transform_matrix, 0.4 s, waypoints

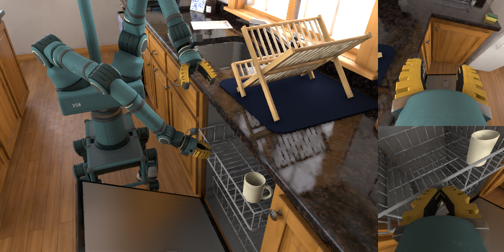R 501 386 665, 38 82 -43, 91 -42 0, 0. L 627 295 1073, 86 3 -50, 4 -100 0, 61. Camera 1370 12 1448, -78 26 -56, 32 95 -1
right matrix: 0.184 0.905 0.383 0.501 0.386 -0.425 0.819 0.386 0.904 -0.003 -0.428 0.665; gripper: 0.000
left matrix: 0.502 0.035 0.864 0.627 0.016 -0.999 0.032 0.295 0.865 -0.002 -0.502 1.073; gripper: 0.061

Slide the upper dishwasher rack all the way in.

right matrix: 0.183 0.905 0.384 0.501 0.385 -0.425 0.819 0.451 0.905 -0.003 -0.426 0.665
left matrix: 0.502 0.035 0.864 0.628 0.016 -0.999 0.031 0.296 0.865 -0.002 -0.502 1.072; gripper: 0.060
